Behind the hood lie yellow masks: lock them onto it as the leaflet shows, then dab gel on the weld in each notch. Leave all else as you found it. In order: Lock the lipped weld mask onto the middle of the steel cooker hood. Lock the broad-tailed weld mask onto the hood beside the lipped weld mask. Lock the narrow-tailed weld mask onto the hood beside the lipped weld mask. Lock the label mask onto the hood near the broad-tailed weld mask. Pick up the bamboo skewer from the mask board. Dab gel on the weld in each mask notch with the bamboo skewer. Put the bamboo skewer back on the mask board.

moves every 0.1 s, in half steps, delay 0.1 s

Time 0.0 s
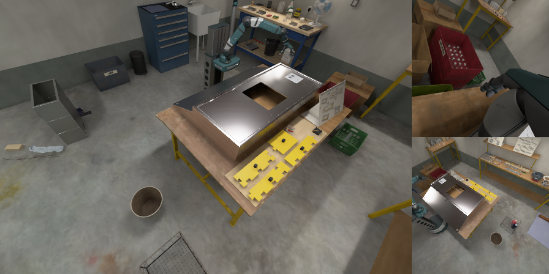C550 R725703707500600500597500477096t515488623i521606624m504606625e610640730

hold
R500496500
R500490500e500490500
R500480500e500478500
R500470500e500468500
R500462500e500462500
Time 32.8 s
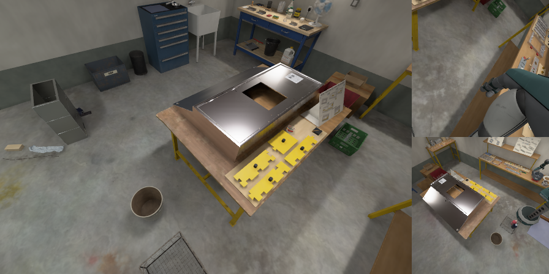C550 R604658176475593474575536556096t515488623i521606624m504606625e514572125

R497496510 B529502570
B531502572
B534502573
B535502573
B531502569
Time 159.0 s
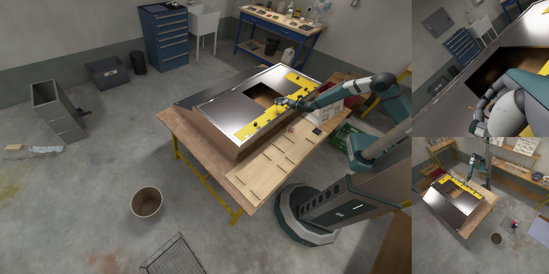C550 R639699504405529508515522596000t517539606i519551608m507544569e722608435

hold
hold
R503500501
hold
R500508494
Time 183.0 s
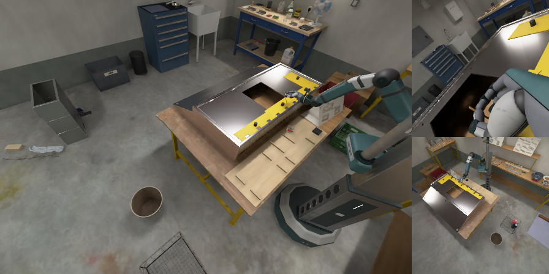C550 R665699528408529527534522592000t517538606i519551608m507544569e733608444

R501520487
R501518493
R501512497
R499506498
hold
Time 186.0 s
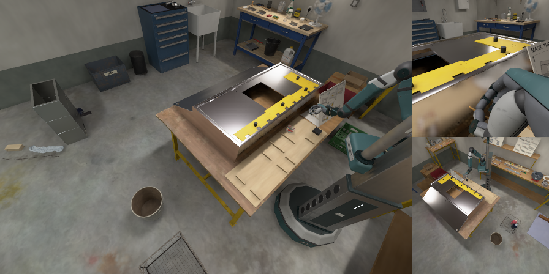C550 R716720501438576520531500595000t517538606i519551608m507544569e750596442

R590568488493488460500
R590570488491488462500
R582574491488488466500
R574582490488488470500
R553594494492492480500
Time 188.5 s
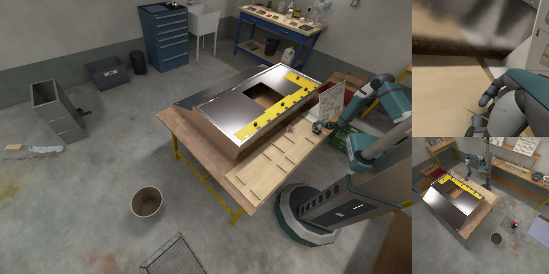C550 R746763497473596505517500599007t518531606i518562608m507543574e759626465

R501416502500494496500t500498500
R504400505501490491500i500501500
R507392508499486487500t500496501i499505500
R507390508498484486500i499506500
R508388510498482486500t499494500i498508500
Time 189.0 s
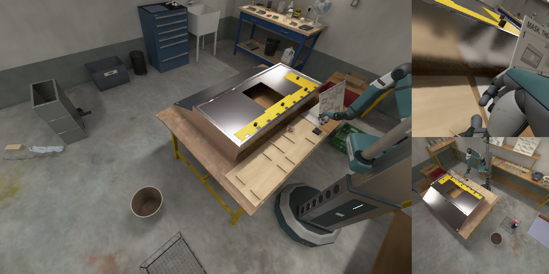C550 R747738498480598503509498600011t518528606i518564608m507544574e762604452

R508388510500482485500i499505500
R508388510498482486500t499494500i499506500
R508390510498482486500
R508396510498484486500t499495500i499505499
R507408508499484487500
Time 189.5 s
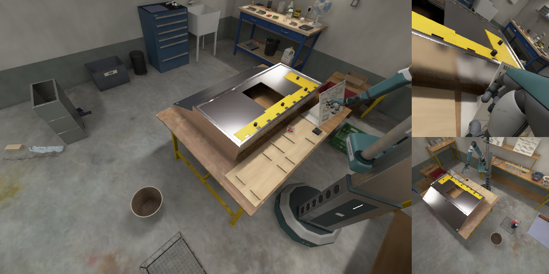C550 R750708500493600501492498600023t516521606i516573608m507544574e766583428

R505428507498488490500t500497500i500503500
R502452506500492494500
R501474504
R501490502499498498500
hold
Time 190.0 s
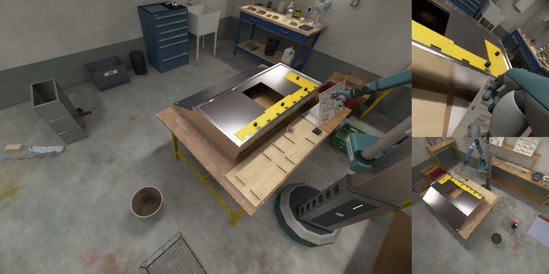C550 R751694501500600501484499599028t516517606i516577608m507544574e769577414

hold
hold
hold
hold
hold
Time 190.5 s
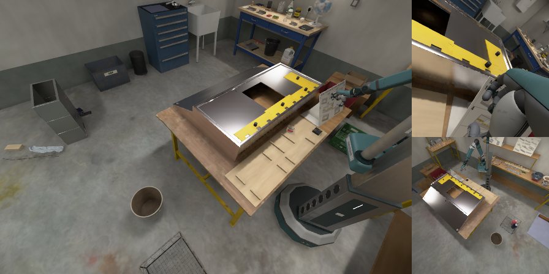C550 R751694501500600500484500599028t516517606i516577608m507544574e769577414

hold
hold
hold
hold
hold
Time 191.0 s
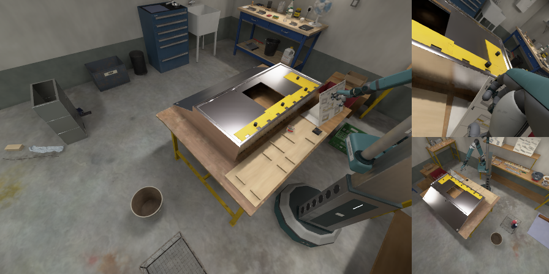C550 R751694501500600500484500599028t516517606i516577608m507544574e769577414

hold
hold
hold
hold
hold
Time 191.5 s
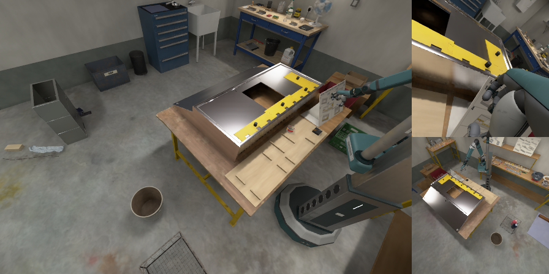C550 R751694501500600500484500599028t516517606i516577608m507544574e769577414

done
